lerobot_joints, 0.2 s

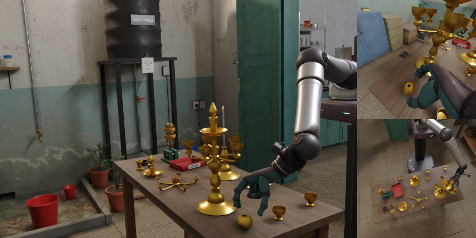R joints -24 81 19 54 97 -57 -21, 711 260 58, 44 17 -88, 37 -93 0, 64, tips 15 8 124, 24 87 125, 6 87 125, -10 40 66, -21 40 59. Torso joints 735. Base. Camera 1190 1016 462, -34 -93 -15, -94 35 -5
{"j1.pos": -23.7, "j2.pos": 80.8, "j3.pos": 19.2, "j4.pos": 53.9, "j5.pos": 97.2, "j6.pos": -56.6, "j7.pos": -21.1, "grip.pos": 66, "thumb_x.pos": 15.2, "thumb_y.pos": 8.2, "thumb_z.pos": 124.3, "index_x.pos": 23.8, "index_y.pos": 86.7, "index_z.pos": 125.1, "middle_x.pos": 6.3, "middle_y.pos": 87.3, "middle_z.pos": 124.9, "ring_x.pos": -9.8, "ring_y.pos": 39.9, "ring_z.pos": 65.7, "little_x.pos": -21.1, "little_y.pos": 39.5, "little_z.pos": 59.5, "t1.pos": 734.9, "forward.pos": 0.0, "left.pos": 0.0, "turn_left.pos": 0.0}

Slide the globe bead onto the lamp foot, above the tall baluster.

{"j1.pos": -24.4, "j2.pos": 85.6, "j3.pos": 19.5, "j4.pos": 47.3, "j5.pos": 97.4, "j6.pos": -56.5, "j7.pos": -23.3, "grip.pos": 59, "thumb_x.pos": 15.1, "thumb_y.pos": 10.6, "thumb_z.pos": 124.3, "index_x.pos": 23.8, "index_y.pos": 82.4, "index_z.pos": 125.1, "middle_x.pos": 6.3, "middle_y.pos": 83.3, "middle_z.pos": 125.3, "ring_x.pos": -9.8, "ring_y.pos": 40.8, "ring_z.pos": 66.1, "little_x.pos": -21.6, "little_y.pos": 39.6, "little_z.pos": 58.9, "t1.pos": 734.9, "forward.pos": 0.0, "left.pos": 0.0, "turn_left.pos": 0.0}
